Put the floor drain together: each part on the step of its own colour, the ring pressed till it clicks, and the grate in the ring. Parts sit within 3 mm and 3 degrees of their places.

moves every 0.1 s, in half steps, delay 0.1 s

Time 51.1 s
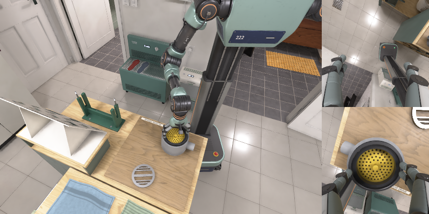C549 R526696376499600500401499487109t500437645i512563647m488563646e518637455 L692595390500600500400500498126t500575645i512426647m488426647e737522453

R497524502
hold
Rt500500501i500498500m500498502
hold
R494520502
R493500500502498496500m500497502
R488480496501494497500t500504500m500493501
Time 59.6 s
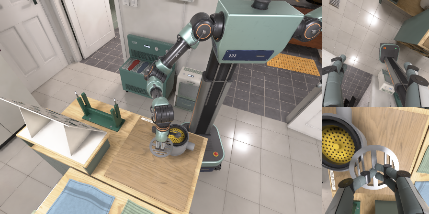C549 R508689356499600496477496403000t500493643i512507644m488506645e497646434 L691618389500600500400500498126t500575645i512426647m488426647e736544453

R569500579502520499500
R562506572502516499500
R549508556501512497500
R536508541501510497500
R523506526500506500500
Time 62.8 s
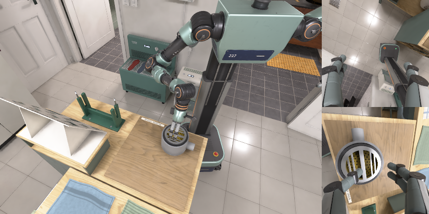C549 R524684370489595470463468412063t500459646i512539647m488539647e497646457 L691618389500600500400500498126t500575645i512426647m488426647e736544453

R491476470462500512500i500504500
R490476468462500512500m500501500
R490476468465500512500
R488478469468500510500
R489482471474500508500
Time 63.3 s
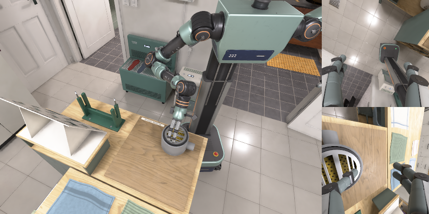C549 R521678360480578441469438428080t500451645i512548647m488548646e497645464 L691618389500600500400500498126t500575645i512426647m488426647e736544453

R491486477480500506500
R494492487488500504500
hold
hold
R499498503
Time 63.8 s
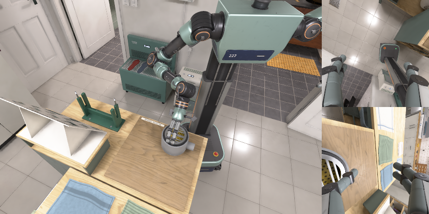C549 R519674354476567430472426438080t500451645i512548647m488548646e499646467 L691618389500600500400500498126t500575645i512426647m488426647e736544453

hold
hold
hold
hold
hold
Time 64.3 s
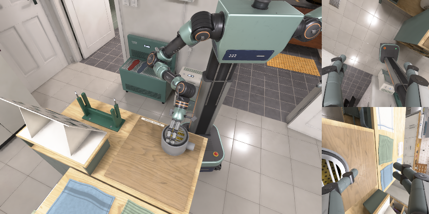C549 R519674355476568430472426438080t500451645i512548647m488548646e499646467 L691618389500600500400500498126t500575645i512426647m488426647e736544453

hold
hold
hold
hold
hold
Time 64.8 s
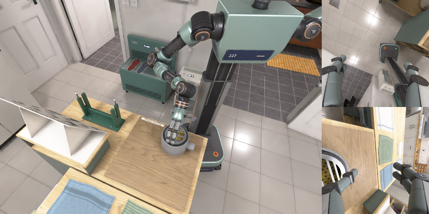C549 R519674355476568430472426438080t500451645i512548647m488548646e499646467 L691618389500600500400500498126t500575645i512426647m488426647e736544453

done
